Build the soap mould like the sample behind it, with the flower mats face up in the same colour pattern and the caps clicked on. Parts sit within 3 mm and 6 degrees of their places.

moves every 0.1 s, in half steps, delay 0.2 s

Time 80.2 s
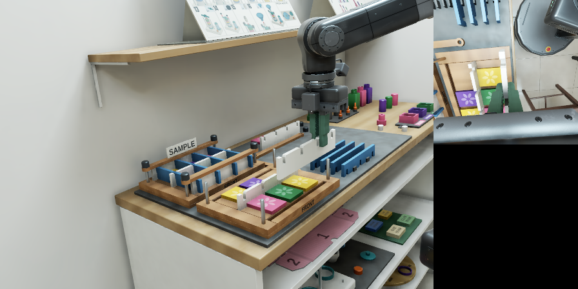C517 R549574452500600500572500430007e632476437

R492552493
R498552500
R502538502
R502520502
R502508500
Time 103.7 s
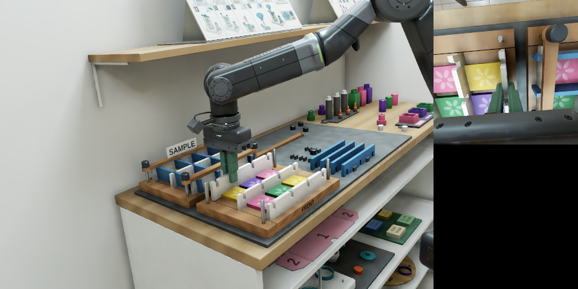C517 R501591460500600500428500569007e584496440

R502512500
hold
hold
hold
R502500500500500500517
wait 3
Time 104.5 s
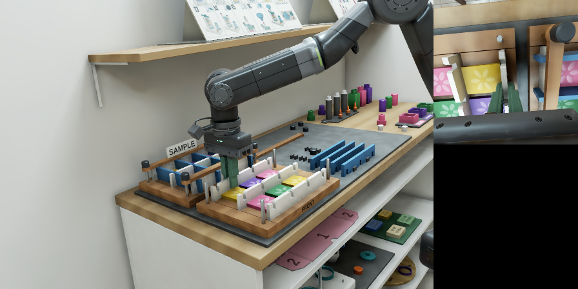C517 R501594460500600500428500569007e583497440

hold
hold
R502496498
R502486500
R504472502
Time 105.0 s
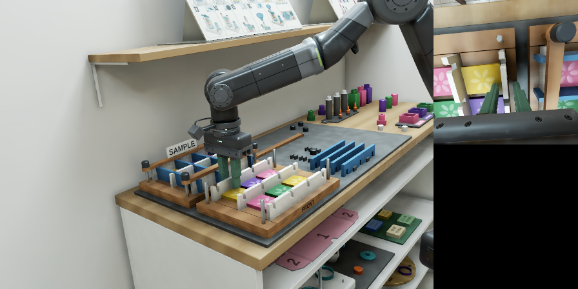C517 R501594460500600500428500569024e583497440

R517454509
R532442521500500500497
R555446536
R572456548
R582470555
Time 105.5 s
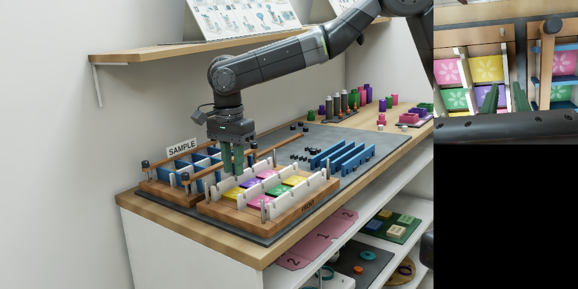C517 R506583463500600500428500569024e592491442

R586484555
R588496557
R588502557
R588506557
R586510557
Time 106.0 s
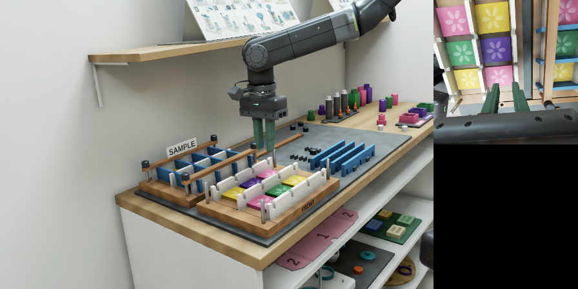C517 R529578479500600500428500569021e609483446

R586518557
R586522557
R582522555
R578524550
R565520541
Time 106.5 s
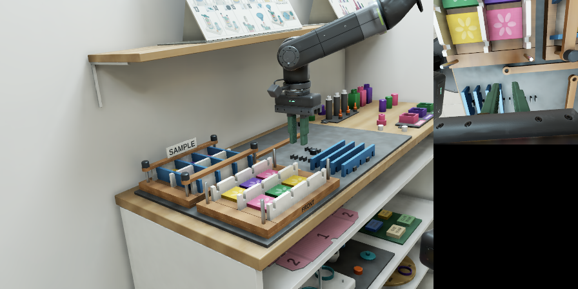C517 R552583495500600499428500569021e620479450

R550516532
R532510521
R517504511
R508502505
hold
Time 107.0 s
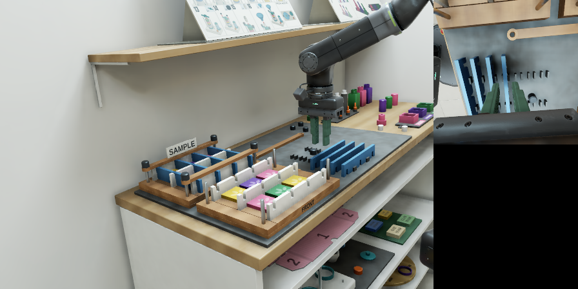C517 R566588504500600500428500569021e624479452

hold
hold
R502512498
R502528500
R500536500
R500536500
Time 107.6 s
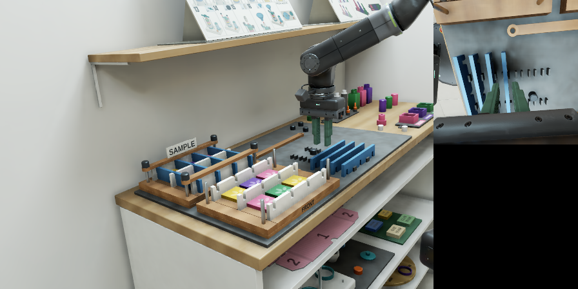C517 R567590504500600500428500569021e622479453

R502528498
R502518500
R502508500
hold
hold
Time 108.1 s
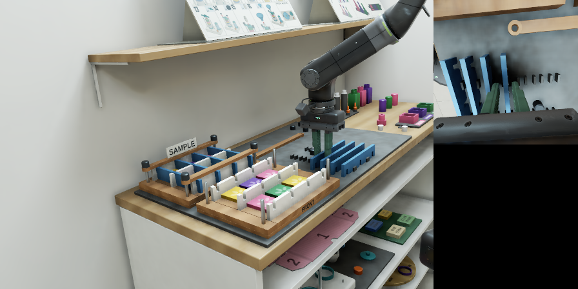C517 R567598504500600500428500569021e619481455

R500498500500500500479
hold
hold
hold
hold
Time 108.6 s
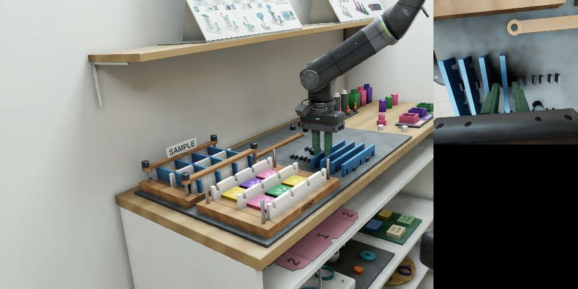C517 R566598504500600500428500569018e618481455

hold
R502496498
R502486498
R502472498
R498462496500498500500
R493458487500492500500
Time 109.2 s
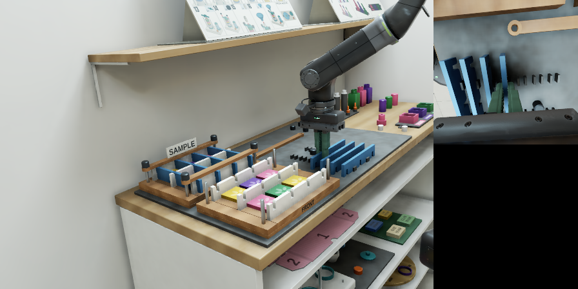C517 R566596504500600500428500569007e620480454

R484456475500484500500
R473456462500476500500
R464460449500470500500
R458464443500464500500
R459470441500462500500
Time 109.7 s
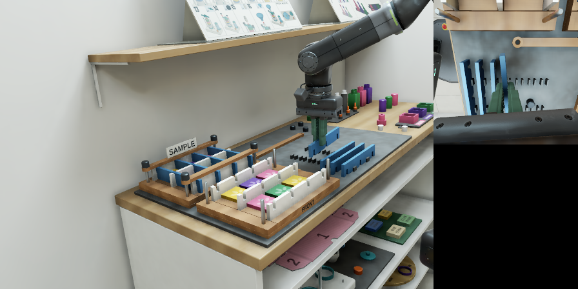C517 R561584497500600500419500558007e625478448

R459474441500464502500
R459478441498464502500
R459482441498462500500
R457486440500462500500
R457490440500464500500
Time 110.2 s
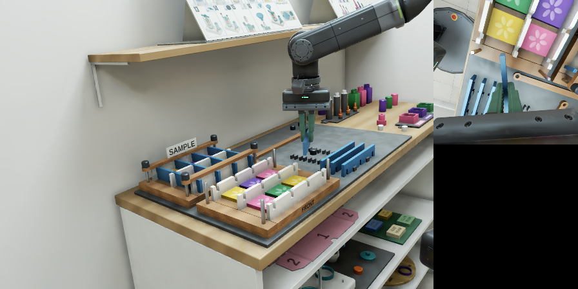C517 R549577481500600500403500526007e624478444

R459492441498464500500
R459494441498464500500
R459496441500464502500
R459500441500462502500
R458502443500462500500
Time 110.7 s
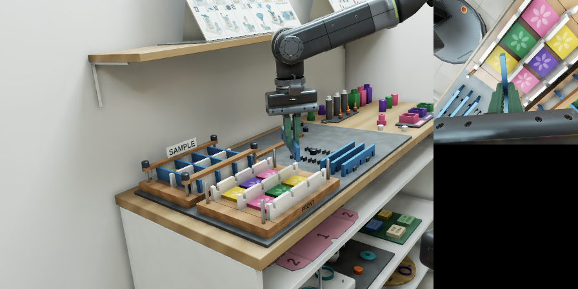C517 R537575464501600500400501490007e618479440

R458504443500464500500
R459506441498464502500
R459508441498464502500
R458510443500464500500
R460514445500464500500
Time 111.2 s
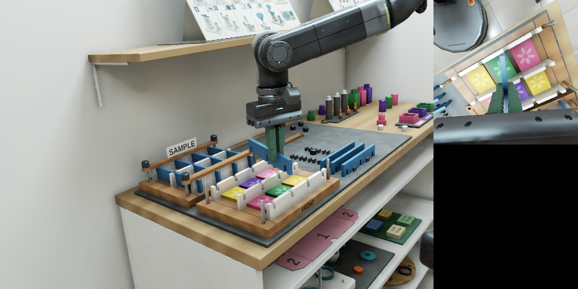C517 R525576447500600500410500456007e609483435

R464512449500468500500
R471510458500474500500
R478508470498480502500
R485506481498488502500
R495510490500494500500
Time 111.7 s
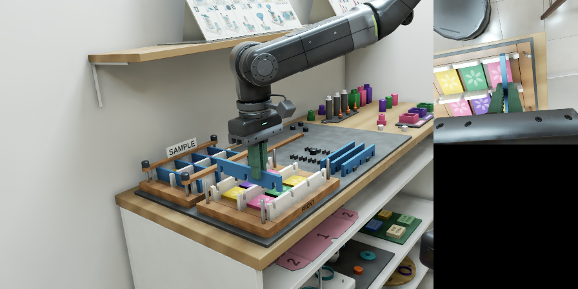C517 R515580433501600500428501431007e600487430

R500512496
hold
hold
hold
hold
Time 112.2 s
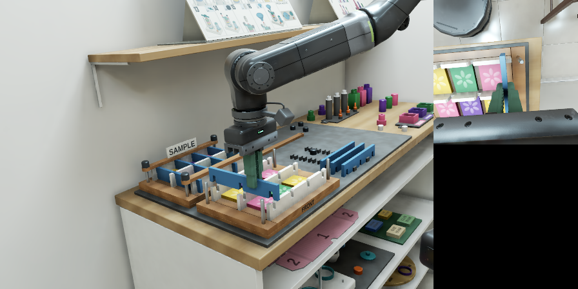C517 R513582431500600500431500428007e599488429

R502500502
hold
R502500502
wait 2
R502502502496500506500
R502504502493500508500
R502506502496498506500
R502510500
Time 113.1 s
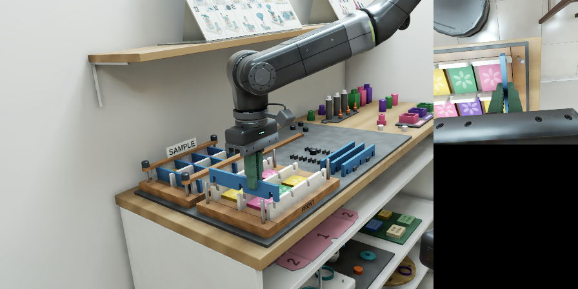C517 R513583432497600497430496428007e600487430

R502516500
R500520500
R500520500
R502518500
R502516500
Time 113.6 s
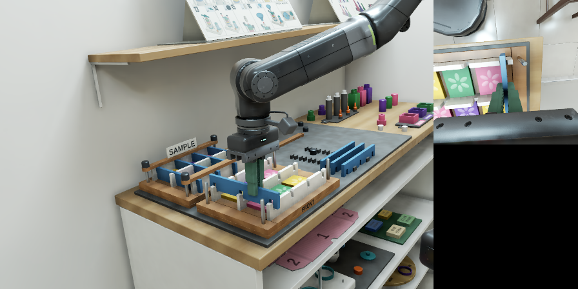C517 R513588432497600497431495428007e598488430

R502514500
R502512500502500496500
R502512500507500492500
R500508500
hold
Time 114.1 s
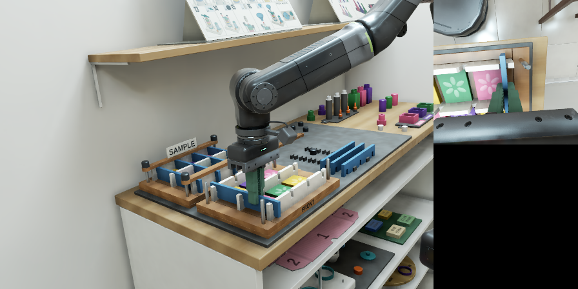C517 R513592431500600499431499428007e595489429

R502500502500500500500
hold
R502500500500500500517
hold
hold
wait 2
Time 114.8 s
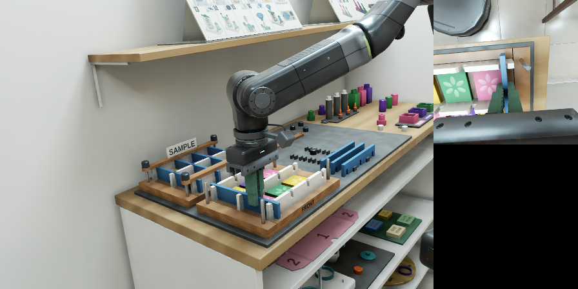C517 R513592432500600500431500428012e595490429

hold
R502496502
R502486502
R502472502
R508464507500494500500
R517462515500486500494
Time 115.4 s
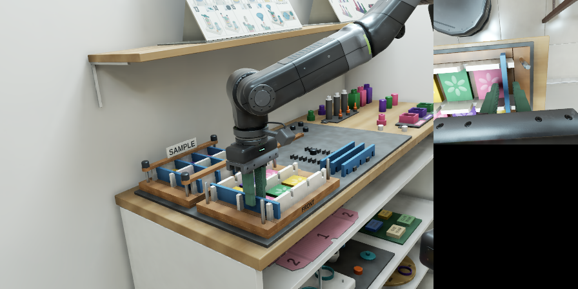C517 R513590432500600500431500428024e596489429

R530462528500476500500
R541466541500470500500
R548472550500466500500
R554480552500462500500
R560488557500462500500
